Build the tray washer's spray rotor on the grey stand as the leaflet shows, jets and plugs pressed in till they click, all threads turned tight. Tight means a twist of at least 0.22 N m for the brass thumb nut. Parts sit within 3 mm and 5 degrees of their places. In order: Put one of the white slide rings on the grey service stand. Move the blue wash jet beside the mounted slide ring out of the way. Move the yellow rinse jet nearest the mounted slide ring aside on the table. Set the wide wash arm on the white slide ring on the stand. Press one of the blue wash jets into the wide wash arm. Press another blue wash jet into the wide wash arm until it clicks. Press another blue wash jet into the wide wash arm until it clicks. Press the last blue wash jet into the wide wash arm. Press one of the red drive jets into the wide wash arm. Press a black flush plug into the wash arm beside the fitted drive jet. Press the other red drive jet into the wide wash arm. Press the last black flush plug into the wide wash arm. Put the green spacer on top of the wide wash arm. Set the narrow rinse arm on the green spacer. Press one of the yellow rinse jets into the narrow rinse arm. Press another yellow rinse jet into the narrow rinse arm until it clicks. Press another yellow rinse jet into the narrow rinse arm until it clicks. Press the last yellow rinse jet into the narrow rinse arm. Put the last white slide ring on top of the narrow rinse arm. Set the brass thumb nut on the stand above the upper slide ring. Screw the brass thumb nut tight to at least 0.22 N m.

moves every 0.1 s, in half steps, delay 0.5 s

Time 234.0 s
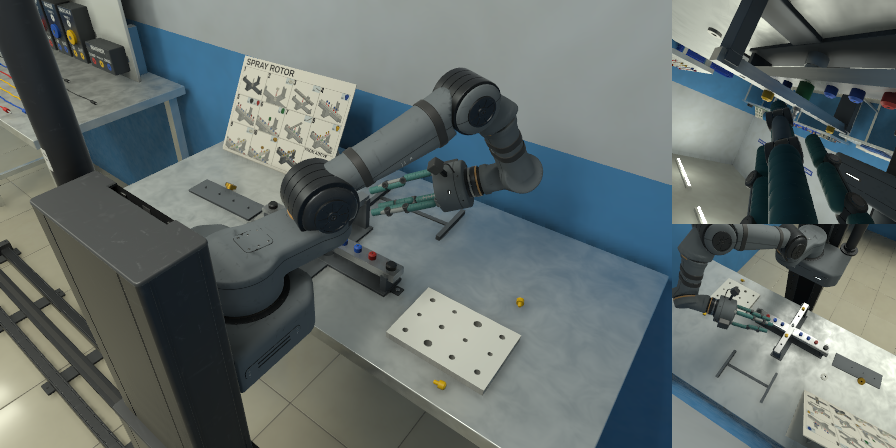C537 R525659473415547523530580449043e549583441

R585530455459530469500
R583530456462532469500
R583530456464534468500
R583532456465534466500
R583532456470536465500
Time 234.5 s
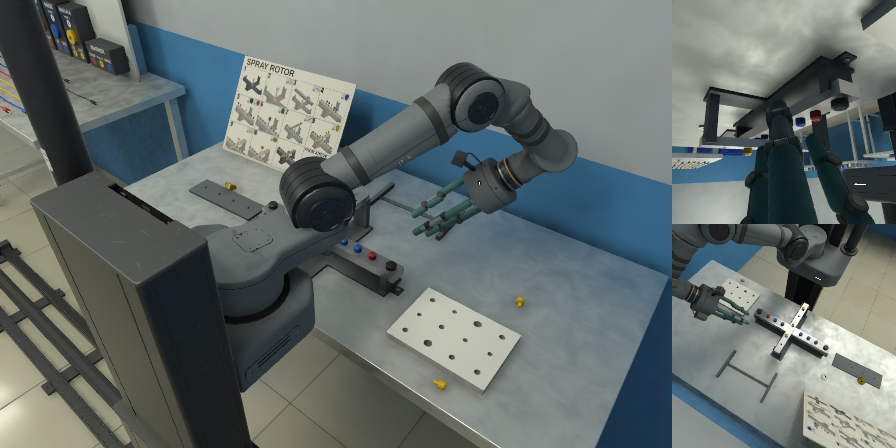C537 R545665461432572515530546416043e549581437

R583532456471538464500
R583532456474540462500
R581534458477538462500
R576534460481538464500
R559528471487530472500
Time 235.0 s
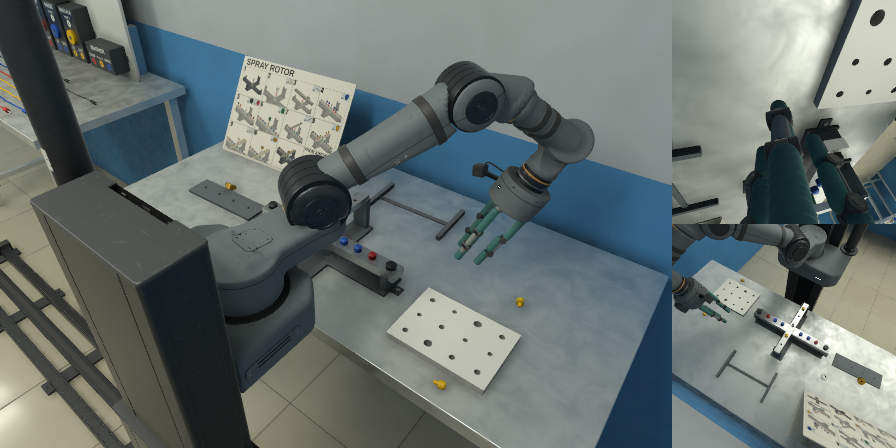C537 R568674448459591503507507401043e548579434

R538518480494518479500
R517510492496508488500
R504504499
hold
hold
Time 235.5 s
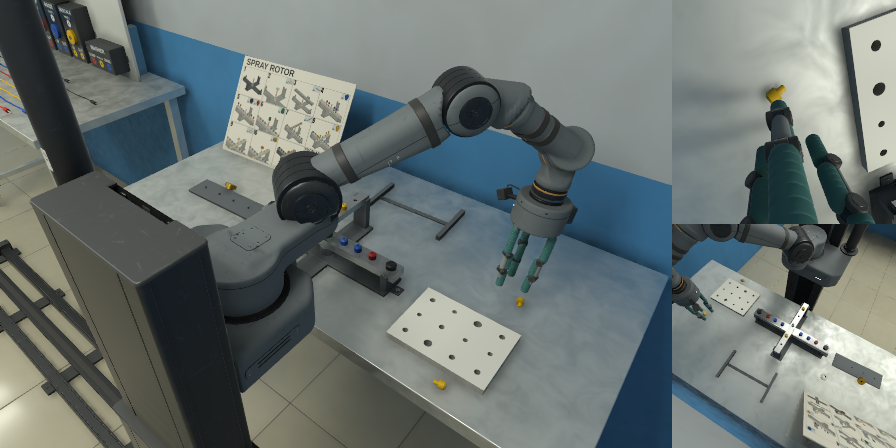C537 R590682436490599492470489405043e546581434

R500510497500500500485
R502518493
R502520496
R502518499
R500516500
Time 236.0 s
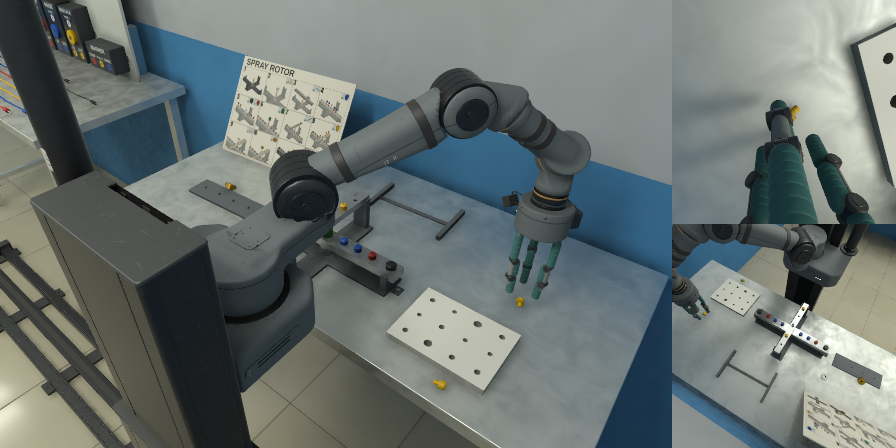C537 R593684435496599490464489407043e546582434

R500516500
R500512500
R500508500502500499480
R500506500
hold
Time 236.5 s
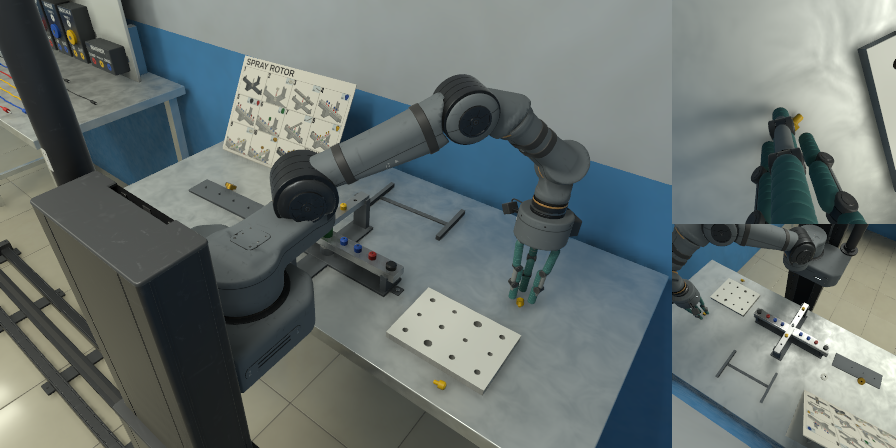C537 R594688434496599490464489407028e547584434

hold
hold
hold
hold
hold
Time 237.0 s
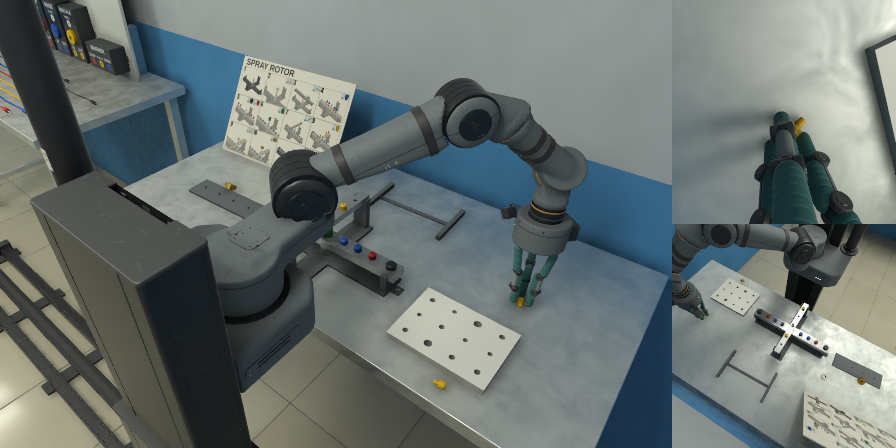C537 R594691434497600491464490407020e547586434

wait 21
R500494500
R498484504501500502500
R489468509506494508500
R478456518513488513500
R459452533522482518500
R441456545529476523500
